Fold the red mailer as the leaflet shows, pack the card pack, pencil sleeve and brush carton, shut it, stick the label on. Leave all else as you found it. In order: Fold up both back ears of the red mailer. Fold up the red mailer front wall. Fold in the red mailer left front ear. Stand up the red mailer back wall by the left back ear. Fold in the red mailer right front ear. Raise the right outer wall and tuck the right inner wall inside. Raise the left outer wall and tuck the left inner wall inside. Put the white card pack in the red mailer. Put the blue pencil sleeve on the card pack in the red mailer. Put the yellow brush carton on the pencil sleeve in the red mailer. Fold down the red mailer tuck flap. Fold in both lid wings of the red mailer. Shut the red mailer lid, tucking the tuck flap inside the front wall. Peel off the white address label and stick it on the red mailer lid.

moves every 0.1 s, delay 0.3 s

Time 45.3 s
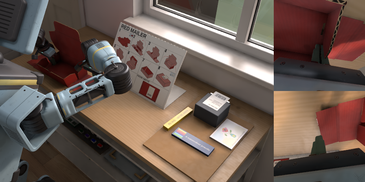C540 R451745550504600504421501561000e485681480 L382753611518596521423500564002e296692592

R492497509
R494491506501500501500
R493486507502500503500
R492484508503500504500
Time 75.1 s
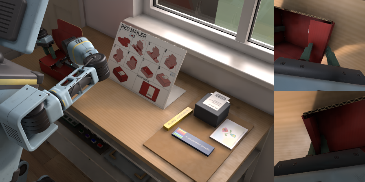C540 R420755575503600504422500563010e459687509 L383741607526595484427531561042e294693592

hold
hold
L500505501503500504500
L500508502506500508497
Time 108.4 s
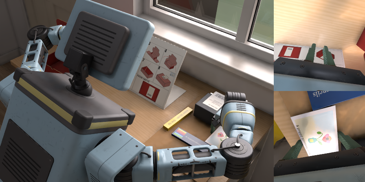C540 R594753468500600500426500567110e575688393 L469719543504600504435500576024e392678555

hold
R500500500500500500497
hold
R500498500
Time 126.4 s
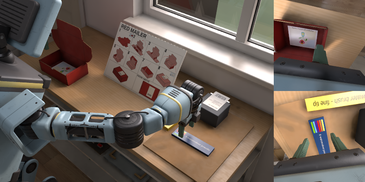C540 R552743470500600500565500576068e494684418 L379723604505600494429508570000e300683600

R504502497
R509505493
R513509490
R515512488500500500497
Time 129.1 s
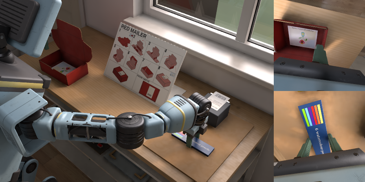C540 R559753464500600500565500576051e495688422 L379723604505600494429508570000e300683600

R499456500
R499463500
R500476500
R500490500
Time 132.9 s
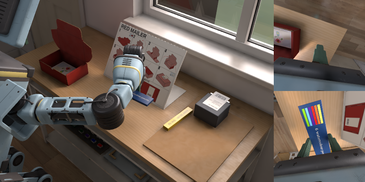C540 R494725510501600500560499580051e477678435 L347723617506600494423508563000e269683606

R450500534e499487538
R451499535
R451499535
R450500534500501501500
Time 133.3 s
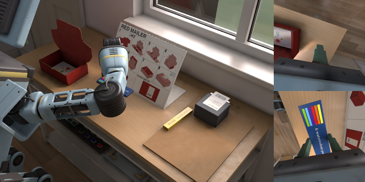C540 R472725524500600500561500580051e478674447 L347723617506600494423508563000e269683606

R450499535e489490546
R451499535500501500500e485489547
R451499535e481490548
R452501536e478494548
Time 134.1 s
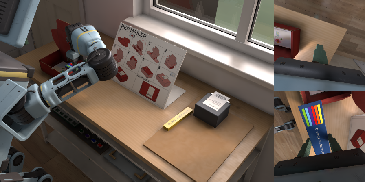C540 R429724554500600499562500578051e468665487 L347724617506600494423508563000e269683606

R465509546
R466509545501501500500e459510539
R468509543e456509536
R477507533e465507525
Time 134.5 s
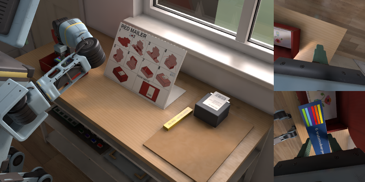C540 R412727572500600500563500578051e454667508 L347723617506600494423508563000e269683606

R487504520
R495501509
hold
hold
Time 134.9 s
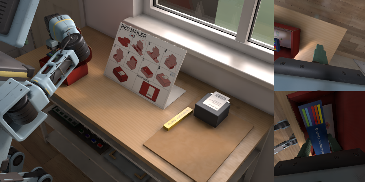C540 R398731589500600500563500577051e436671522 L347724617506600494423508563000e269683606

R501500500
hold
R501500500
R501500501
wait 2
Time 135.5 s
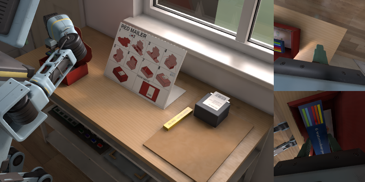C540 R396731592500600500563500577051e434671524 L347723617506600494423508563000e269683606

hold
R502506500
R503513501
R504521502
R504525502
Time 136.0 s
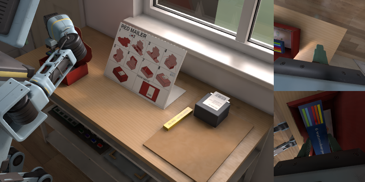C540 R397731592500600500563500577051e434672524 L347723617506600494423508563000e269683606

R503527501
R502527501
R501524501e499509502
R500519500e498507503
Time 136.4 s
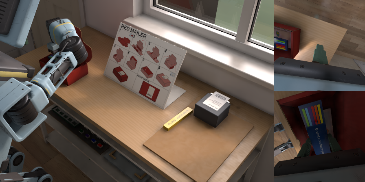C540 R398739592500600500563500577051e434676524 L347723617506600494423508563000e269683606

R500512500
R500507500500500500513
R500503500
hold
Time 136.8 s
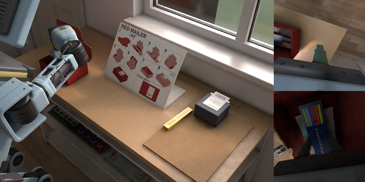C540 R399750593500600500563500577051e434681525 L347723617506600494423508563000e269683606

hold
hold
hold
hold
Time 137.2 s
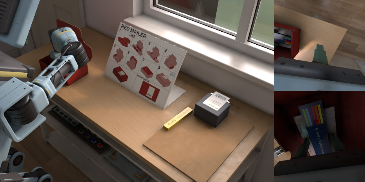C540 R398752593500600500563500577064e434682525 L347723617506600494423508563000e269683606

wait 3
R499487500
R500473499
R504459493
R510455484e515471486
R518465471
R527480459499500500497
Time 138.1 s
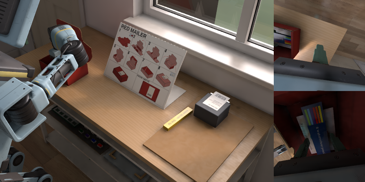C540 R398746593500600500563500577064e435679525 L347723617506600494423508563000e269683606

R536493456
R541499458500499500500e542496459
R545502463500494500500e538499458
R548501466499488500500e533502459
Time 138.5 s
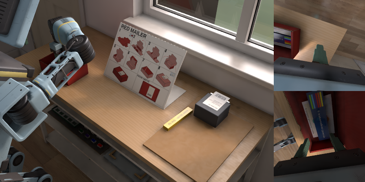C540 R408731579500600500563499577061e451669511 L347723617506600494423508563000e269683606

R550502467498484500500e530504457
R550502467499481500497e527506456
R549501468499480500500e523507457
R549501467499479500500e520509457
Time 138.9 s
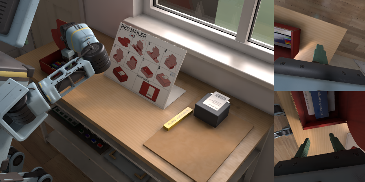C540 R425731565500600501556499583061e463669497 L347723617506600494423508563000e269683606

R549501468499479500500e517508456
R550501468499479500497e513506458
R549501468500480500496
R550501467500480500500
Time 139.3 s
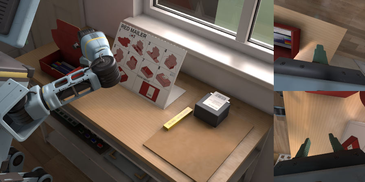C540 R446732551500600500530500595058e473672479 L347723617506600494423508563000e269683606

R550501467499479500500
R549501468499479500500e503507467
R548501468500479500500e501504470
R549501468500479499497e500505472
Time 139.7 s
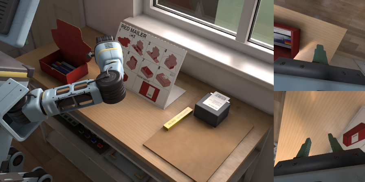C540 R471732536500600501496499600054e479677457 L347723617506600494423508563000e269683606

R549501468500480499500e499505475
R549501468500480499500
R549501467499479500500
R548501468499479500500
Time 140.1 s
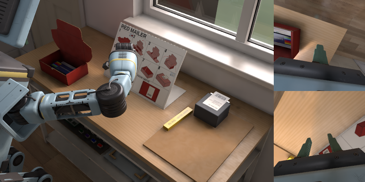C540 R489732524500600500469499595051e479679447 L347724617506600494423508563000e269683606

R549501468500481499500
R549501469500485499497e500501498
R551501472500491500496e501498508
R551501477
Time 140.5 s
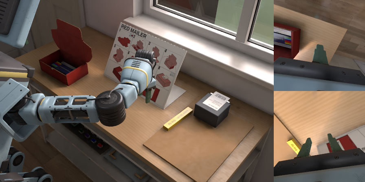C540 R511733510499600500443500582051e479681440 L347723617506600494423508563000e269683606

R545509481
R535516485
R518519489
R502517493
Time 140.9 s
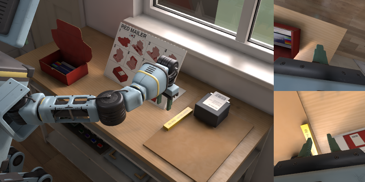C540 R535734497499600500431499573047e479682445 L347723617506600494423508563000e269683606

R497510497
hold
R499500501
hold
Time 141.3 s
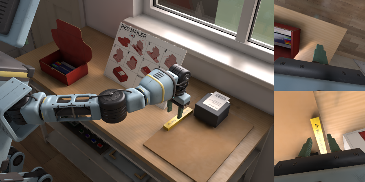C540 R541741492499600500431499573047e480685446 L347724617506600494423508563000e269683606

hold
R504503503
R509506507500500500497
R514510512
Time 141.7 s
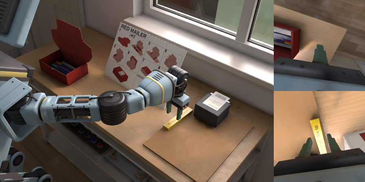C540 R541741492500600500431500573047e480685445 L347723617506600494423508563000e269683606

R517513513
R513518510
R507520506500500499500
R503517502
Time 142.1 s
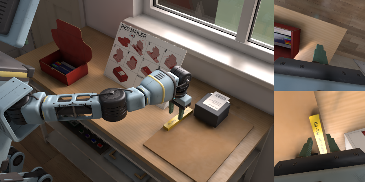C540 R544744495499600500431499573044e480686453 L347723617506600494423508563000e269683606

R502511501500500499497
R501506500500500500497
hold
hold
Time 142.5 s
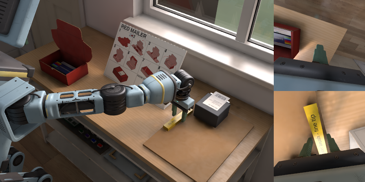C540 R548752498500600500431500573044e479691464 L347723617506600494423508563000e269683606

hold
R500499500500500500497
hold
R500500500500500500497
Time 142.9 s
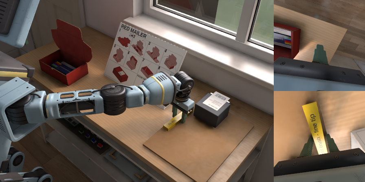C540 R548753498500600500431500573041e479692465 L347723617506600494423508563000e269683606

hold
R500500500500500500497
hold
R500500500500500500497
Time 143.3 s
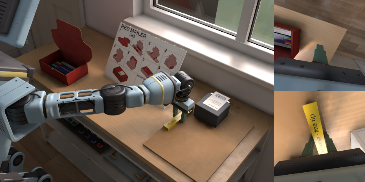C540 R548753498500600500431500573035e479692465 L347723617506600494423508563000e269683606

hold
R500500500500500500497
hold
R499494500
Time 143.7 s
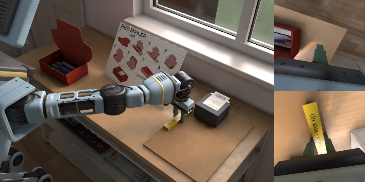C540 R548753498500600500431500573030e479692465 L347723617506600494423508563000e269683606

R499482500
R495469498
R487459496e502476468
R484461495e502475468
R487471495e500484479
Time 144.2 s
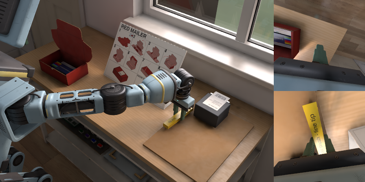C540 R548748498500600500431500573029e479690463 L347723617506600494423508563000e269683606

R493484498
hold
hold
R500500500
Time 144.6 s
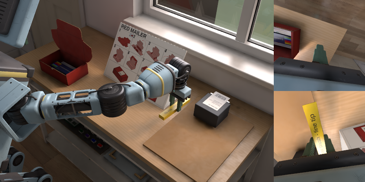C540 R542733496500600500431500573029e479681452 L347723617506600494423508563000e269683606

hold
R493499502500501500500
R483497506500504500500
R469495510500508500500
R456493513500511500500
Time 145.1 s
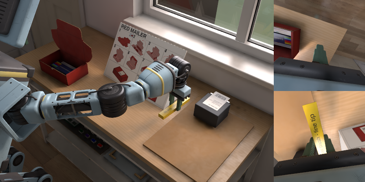C540 R542733496500600500431500573029e479681450 L347723617506600494423508563000e269683606

R448491516500513501500
R445490517500513501500e497497482
R444491518500514501500e497495487
R443491518500514501500e498494493
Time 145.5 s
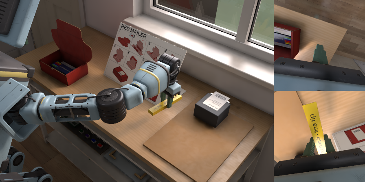C540 R530731500501600500439500579029e479680442 L347723617506600494423508563000e269683606

R444492520500514501500
R446494525500514501500
R448497530500514501500
R449499533500514500500
